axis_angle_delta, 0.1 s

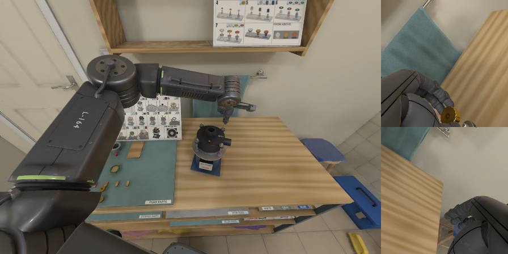R 419 -385 382, 0 0 -100, 100 0 0, 81, tips 13 -10 103, 18 89 104, 3 90 105, -11 90 102, -24 88 86. L 592 11 265, 0 0 -100, -100 1 0, 17, tips 14 -25 105, 20 -55 105, 6 -54 105, -9 -36 47, -18 -35 43. Base. Head 18 42. Camera 133 24 613, 71 23 -67, 31 -95 0

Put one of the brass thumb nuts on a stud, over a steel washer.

right position: 0.0 0.0 0.0; rotation: -0.75 -0.66 0.04 0.1
left position: -0.1 0.1 0.0; gripper: 0.3; thumb: 0.1 -1.3 -0.4; index: -0.1 0.7 -0.1; middle: 0.0 0.6 -0.2; ring: 0.0 0.0 0.0; little: 0.0 0.1 0.0
base: 0.0 0.0 0.0
